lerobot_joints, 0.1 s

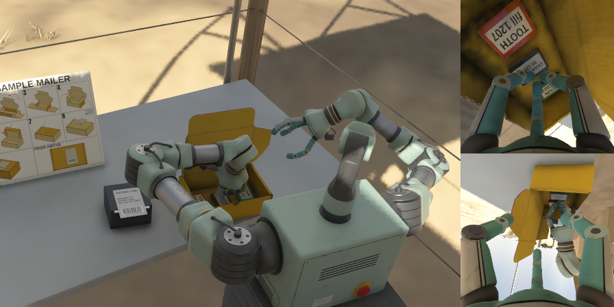R joints 61 56 -44 109 -103 80 59, 521 -184 204, 29 71 -64, -83 52 20, 86, tips 0 -51 147, 44 25 147, -44 25 147. L joints 87 18 -96 109 -145 96 64, 503 -4 58, 34 -10 -93, 94 0 34, 9, tips 0 14 145, 10 -6 144, -10 -6 144. Torso joints 309. Base. Camera -703 685 1291, 68 -39 -62, -40 -91 12
{"right_j1.pos": 61.3, "right_j2.pos": 55.8, "right_j3.pos": -44.3, "right_j4.pos": 108.8, "right_j5.pos": -102.9, "right_j6.pos": 80.1, "right_j7.pos": 59.2, "right_grip.pos": 60, "right_thumb_x.pos": 0.0, "right_thumb_y.pos": -51.3, "right_thumb_z.pos": 146.9, "right_index_x.pos": 43.8, "right_index_y.pos": 25.3, "right_index_z.pos": 147.2, "right_middle_x.pos": -44.0, "right_middle_y.pos": 25.2, "right_middle_z.pos": 147.1, "left_j1.pos": 86.5, "left_j2.pos": 17.7, "left_j3.pos": -95.7, "left_j4.pos": 108.9, "left_j5.pos": -145.0, "left_j6.pos": 95.9, "left_j7.pos": 64.4, "left_grip.pos": 6, "left_thumb_x.pos": 0.0, "left_thumb_y.pos": 13.6, "left_thumb_z.pos": 144.9, "left_index_x.pos": 10.5, "left_index_y.pos": -5.9, "left_index_z.pos": 144.2, "left_middle_x.pos": -10.2, "left_middle_y.pos": -5.8, "left_middle_z.pos": 144.4, "t1.pos": 309.1, "forward.pos": 0.0, "left.pos": 0.0, "turn_left.pos": 0.0}

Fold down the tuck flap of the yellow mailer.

{"right_j1.pos": 60.6, "right_j2.pos": 47.7, "right_j3.pos": -40.9, "right_j4.pos": 93.2, "right_j5.pos": -95.1, "right_j6.pos": 77.6, "right_j7.pos": 55.6, "right_grip.pos": 63, "right_thumb_x.pos": 0.0, "right_thumb_y.pos": -51.8, "right_thumb_z.pos": 146.8, "right_index_x.pos": 45.5, "right_index_y.pos": 26.1, "right_index_z.pos": 147.1, "right_middle_x.pos": -45.7, "right_middle_y.pos": 26.1, "right_middle_z.pos": 147.2, "left_j1.pos": 83.3, "left_j2.pos": 17.3, "left_j3.pos": -97.1, "left_j4.pos": 107.1, "left_j5.pos": -147.8, "left_j6.pos": 93.5, "left_j7.pos": 65.0, "left_grip.pos": 12, "left_thumb_x.pos": 0.0, "left_thumb_y.pos": 16.5, "left_thumb_z.pos": 146.8, "left_index_x.pos": 14.3, "left_index_y.pos": -8.9, "left_index_z.pos": 146.7, "left_middle_x.pos": -14.7, "left_middle_y.pos": -8.7, "left_middle_z.pos": 147.0, "t1.pos": 309.2, "forward.pos": 0.0, "left.pos": 0.0, "turn_left.pos": 0.0}
